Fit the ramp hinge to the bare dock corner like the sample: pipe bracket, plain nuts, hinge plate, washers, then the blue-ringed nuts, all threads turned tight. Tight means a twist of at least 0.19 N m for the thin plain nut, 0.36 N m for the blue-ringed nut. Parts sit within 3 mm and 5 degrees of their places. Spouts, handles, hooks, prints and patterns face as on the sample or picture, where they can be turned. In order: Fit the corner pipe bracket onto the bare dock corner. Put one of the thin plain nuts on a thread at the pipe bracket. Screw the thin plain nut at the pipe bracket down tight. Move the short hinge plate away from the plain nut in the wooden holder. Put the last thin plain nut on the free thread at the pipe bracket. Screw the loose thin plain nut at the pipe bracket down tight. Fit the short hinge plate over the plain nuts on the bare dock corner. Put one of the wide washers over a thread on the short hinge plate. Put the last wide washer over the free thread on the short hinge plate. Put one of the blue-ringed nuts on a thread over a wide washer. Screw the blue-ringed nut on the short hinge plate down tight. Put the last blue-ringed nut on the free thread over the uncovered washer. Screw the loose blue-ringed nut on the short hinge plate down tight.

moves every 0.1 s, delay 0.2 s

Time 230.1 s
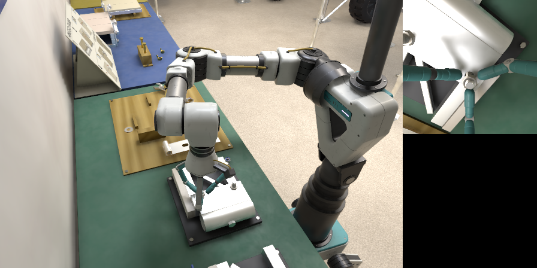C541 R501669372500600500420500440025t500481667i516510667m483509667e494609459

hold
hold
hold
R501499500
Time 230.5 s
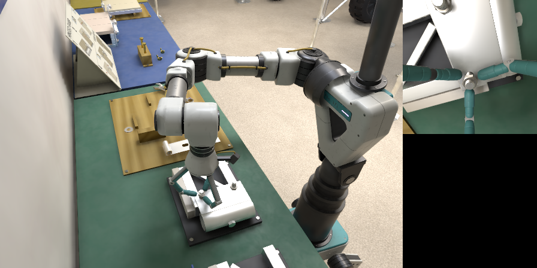C541 R501669371500600500453500412025t500481667i516510667m483509667e494610459

hold
hold
R501499500
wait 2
R501499500500502500500t500505500i496498501m504498500
R501499500500508500500
R501499499500524500500t500505500i496497500m504498500e500497501
R501499499500541500500t500505500i500499500m504498500
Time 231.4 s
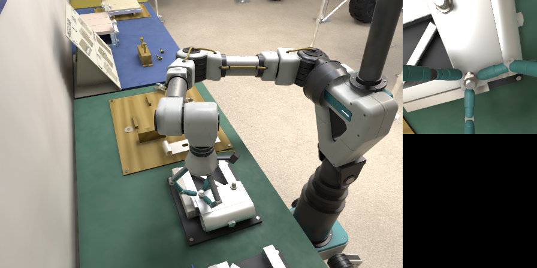C541 R501669372500600500452500412020t500484668i514509668m485508667e494610460

R501499499500557500500t500501499i499499499m501499499
R501500499500567500500t500503497i494498497m504498497
R501500499500572500500t500506495i490496495m507495495
R501499499500574500500t500508495i489495494m509495495
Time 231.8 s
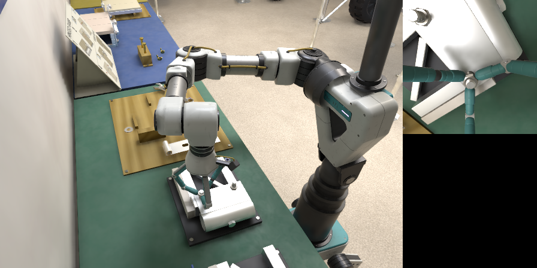C541 R501669372500600500415500447017t500486668i514507668m487508668e494608460

R501499500500574500500
R501499500500574500500i491495495
R501499500500575500500
R501499500500575500500e500495501
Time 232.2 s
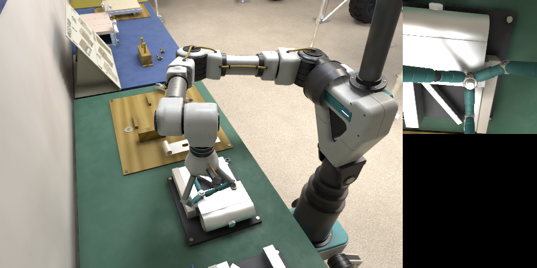C541 R501670372500600500405500531014t500487666i512507667m488507667e494608460

R501499500500575500500
R501498500500574500500
R501498500500574500500
R501499500500574500500
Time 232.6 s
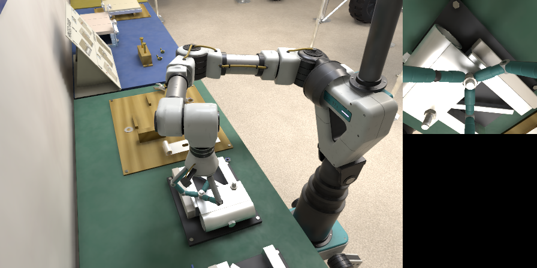C541 R501670372500600500466500594014t500487666i512507667m488507667e494606460

R501499500500575500500
R501499500500575500500
R502499500500575500500
R502498500500574500500
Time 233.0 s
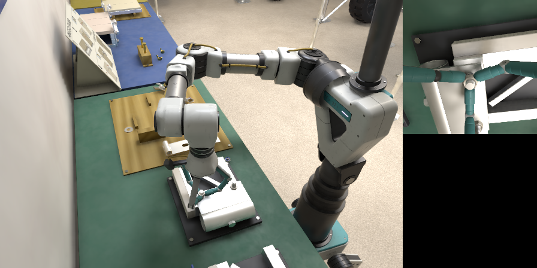C541 R501670372500600500552500586014t500487666i512507667m488507667e494606460

R502498500500574500500
R502499500500574501500e501493502
R502499500500575501500
R502498500500575501500
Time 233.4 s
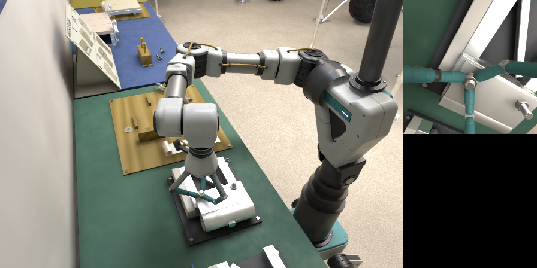C541 R501670372500600500599500513014t500487666i512507667m488507667e494605460

R502499500500575500500
R502499500499570500500
R502498500500549500500
R502498500500526500500
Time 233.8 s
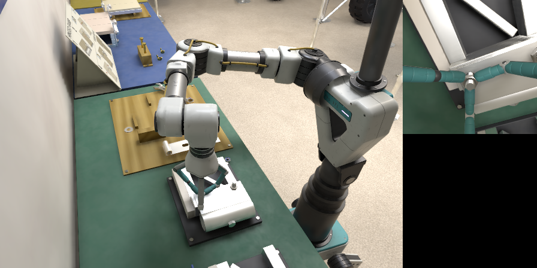C541 R501670372500600500572500431014t500487666i512507667m488507667e495603460

hold
hold
hold
R502498499500497501500t500505498i494496497m507496497
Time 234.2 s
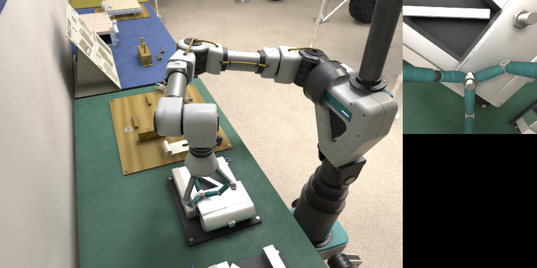C541 R501670372500600500545500411014t500487666i511507667m488507667e495602460

R502498499500491501500t500502499i498499499m502499499
R502498499500475500500t500499500i501500500m500501500
R501499500500459500500i501501500m499501500
R501499500500443500500t500498500i502501500m499501500
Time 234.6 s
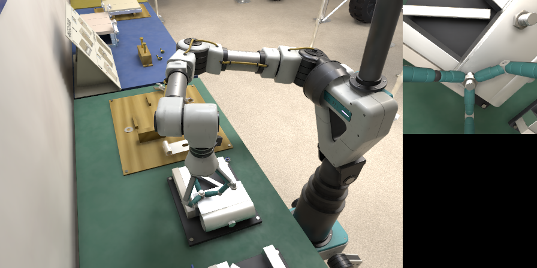C541 R501670372500600500551500414015t500487667i512508667m487507667e495602460

R501499499500433500500i502501500m498501500
R502499499500428500500t500497499i503501499m498502499
R501499499500426500500t500498499
R501499499500425500500
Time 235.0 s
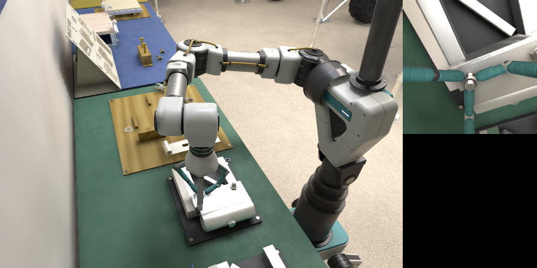C541 R501670372500600500594500465021t500484667i514509667m484508668e494604460

R501499499500425500500t500499501i501500501
R501499499500426500500m500500501
R501499499500426500500t500499501
R501499500500426500500e500500502
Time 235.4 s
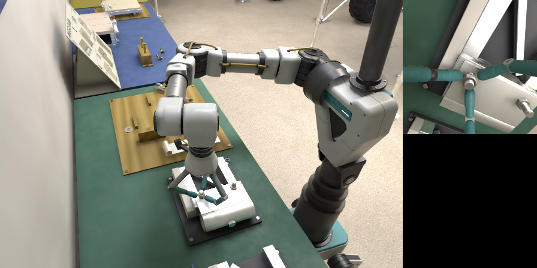C541 R501670372500600500586499551025t500482667i516509667m483509667e494606460

R502499500500425500500
R502499500500425500500
R502499499500425500500
R501499499500426500500
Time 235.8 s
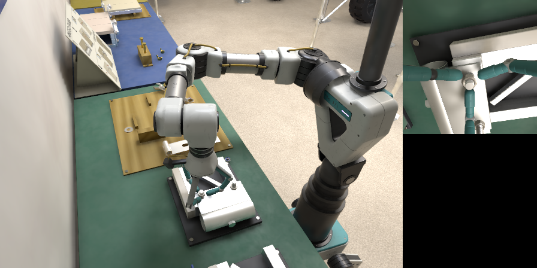C541 R501670372500600500513499599025t500481667i516509668m483509668e494606460

R501499499500426500500
R501499500500426500500
R501499500500425500500
R501499499500425500500
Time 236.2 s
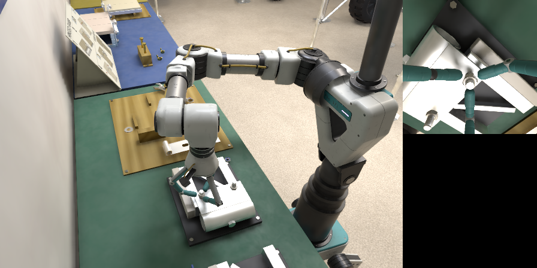C541 R501670372500600500431500573025t500481667i516509668m483509668e494607459

R501499499500426500500
R501499499500426500500
R501499500500426500500
R501499500500425500500
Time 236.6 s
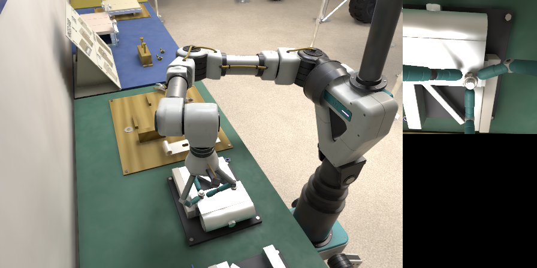C541 R501670372500600500400500491025t500481667i516509668m483509668e494609459

R501499499500429500500
R501499499500450500500
hold
R501499499501492500500
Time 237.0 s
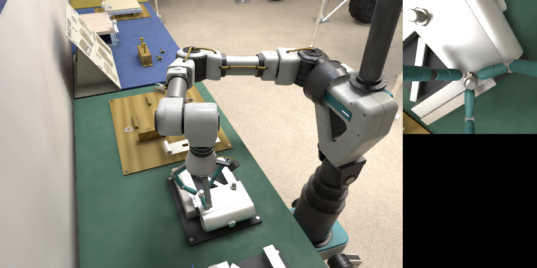C541 R501670372500600500442500418025t500481667i516509668m483509668e494610460

hold
R502499499
hold
hold
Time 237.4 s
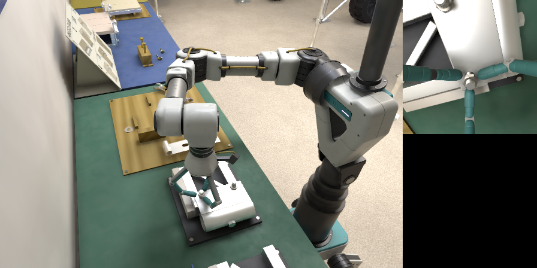C541 R501670372500600500454500411025t500481667i516509668m483509668e494610459

hold
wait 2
R502498500500503500500t500504500i496498500m504498500
R502498500500509500500
R501499499500524500500t500504500i496498500m504498500
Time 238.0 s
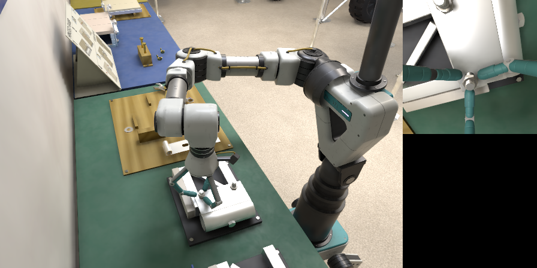C541 R501670372500600500454500411025t500482667i516509668m484509668e494610459

R501499499500541500500t500504501i496497500m500500499
R501499499500557501500t500504501i499500500e500497502
R501499500500567501500t500502498i497499498m504497498
R501500500500572501500t500504495i493497495m508495496
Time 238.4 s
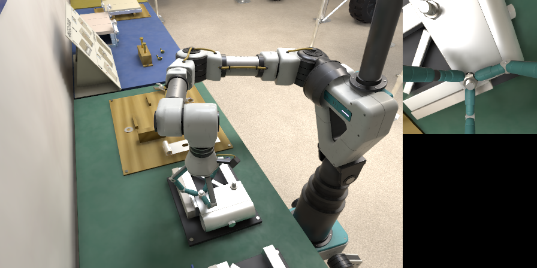C541 R501670372500600500428501431017t500486668i513507668m486508668e494609459

R501500499500574500500t500507494i489494493m511493494
R501499499500574500500m509494495
R501499500499575500500t500506497i490495495m508495496
R501499500499575501500i490496495e500497503
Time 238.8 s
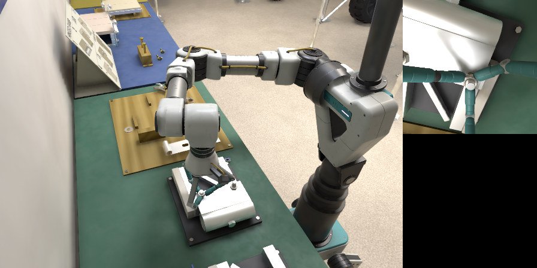C541 R501670372500600501400500510014t500487666i512506667m488507666e494608459

R502499500500575501500
R502499500500574500500
R502499500500574500500
R502499500500574500500
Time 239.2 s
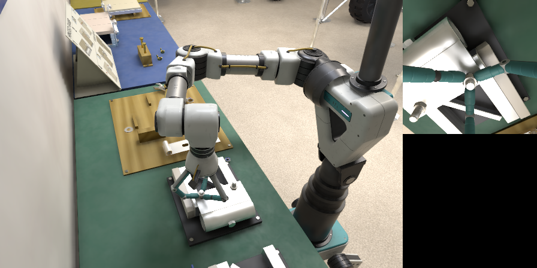C541 R501670372500600500446500584014t500487666i512506667m488507666e494607459

R502499500500575500500
R502499500500575501500e500495502
R502499500500575501500
R502499500500574501500
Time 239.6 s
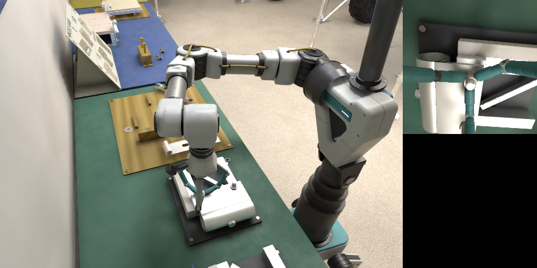C541 R501670371500600500532500595014t500487666i512506667m488507666e494607460

R502499500500574500500t500507496m508497497
R502499500500574500500
R502499500500574500500
R502499500500574501500
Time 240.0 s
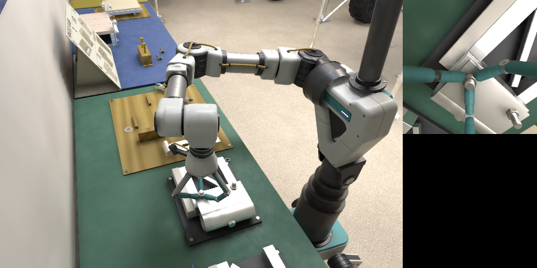C541 R501670372500600500594500535014t500487666i512506667m488507667e494605460

R503499500500575501500
R503499499500575500500e501494501
R502499499500571500500
R502499499500549500500
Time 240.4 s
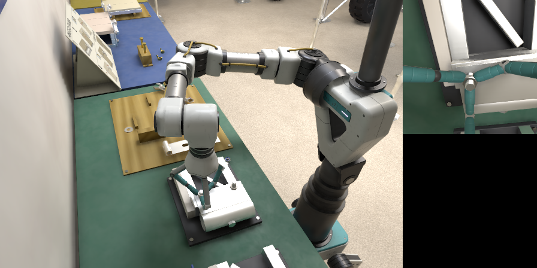C541 R501670372500600500586500448014t500487666i511506667m488507667e494604460

R502499499500526500500
hold
hold
hold
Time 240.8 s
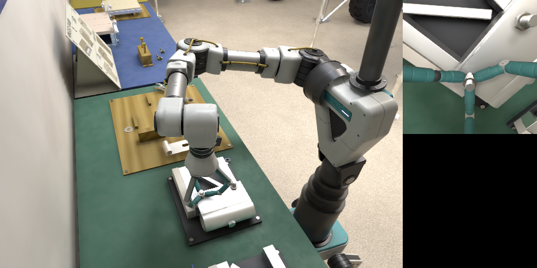C541 R501670372500600500546500411014t500487666i511506667m488507667e495602460

R502499499500496501500t500505497i493497496m507497497
R502499499500491501500t500502499i498499499m503499499
R502498499500475501500t500499500i501500500m500500501
R502499499501459500500t500499500i501501500m499501500
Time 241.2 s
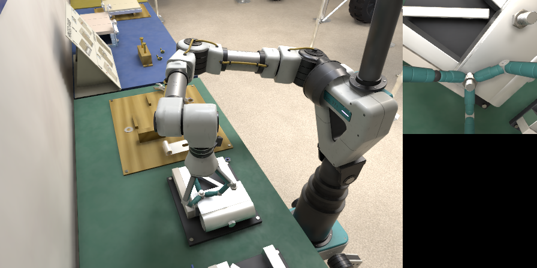C541 R501670372500600500547500412014t500487666i511506667m487507667e495602460

R502499499501442500500t500498500i502501500
R501499499500433500500t500498500i502501500m498502500
R501499499500428500500t500497500i503501500m498502500
R501499500500426500500t500498499
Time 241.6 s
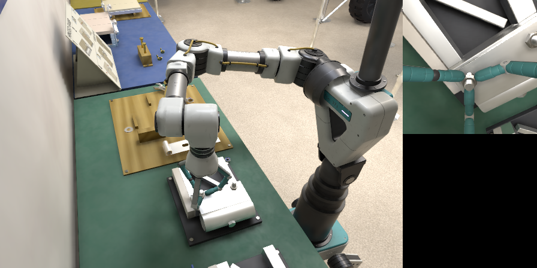C541 R501670372500600500584500446019t500484667i513508667m486507667e494604460

R501499500500425501500
R501499500500425500500t500500501i501501500
R501499500500426500500t500500501
R501499499500426500500
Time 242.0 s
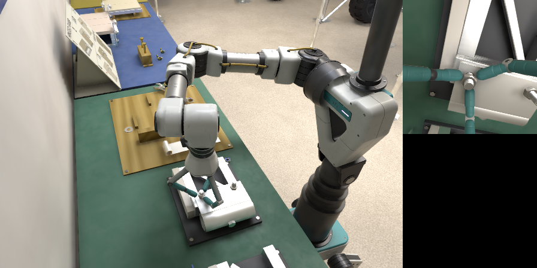C541 R501670372500600500595500531024t500481666i516508667m484509668e494606460

R501499499500426500500
R502499499500425500500
R501499499500425500500e500501501
R501499499500426500500
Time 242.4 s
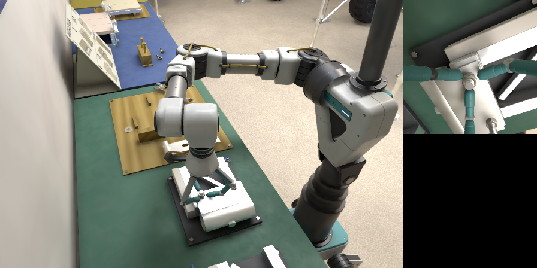C541 R501670372500600500535500594025t500482667i516509667m484509668e494607460

R501499500500426500500
R502499500500426500500
R501499500500425500500
R501499499500425500500
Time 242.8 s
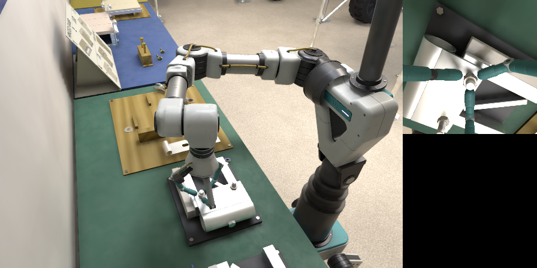C541 R501670372500600500449500586025t500482667i516509667m484509668e494607459

R501499499500425500500
R501499499500426500500
R501499500500426500500
R501499500500426500500
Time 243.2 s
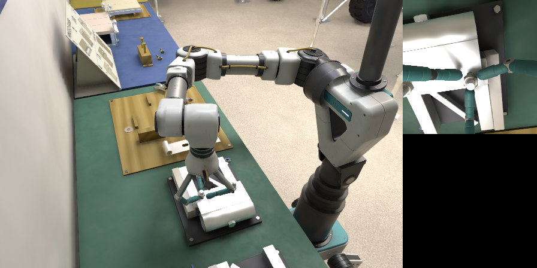C541 R501670372500600500401500513025t500482667i516509667m484509668e494609459

R501499499500426500500
R501499499500430500500
R502499499500450500500
R502499499500474500500
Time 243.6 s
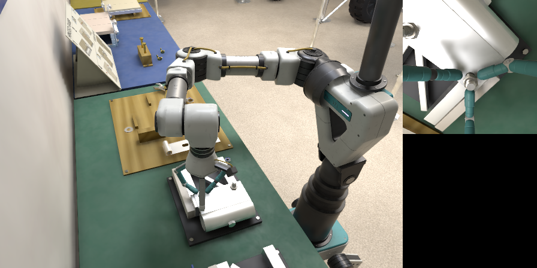C541 R501670372500600500427500432025t500482667i516509667m484509668e494610459

hold
hold
hold
R501499500500503500500t500502500i498499500m503499500
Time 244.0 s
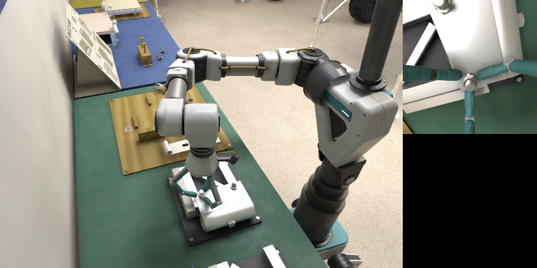C541 R501670372500600500454500411025t500482667i516509667m484509668e494610459

R501499500500508500500t500504500i496498500m504498500
R501499500500524500500t500504500m504498500
R501499499500541500500t500504501i496498501m500499500e500496501
R501499499500557500500t500504500i500500501
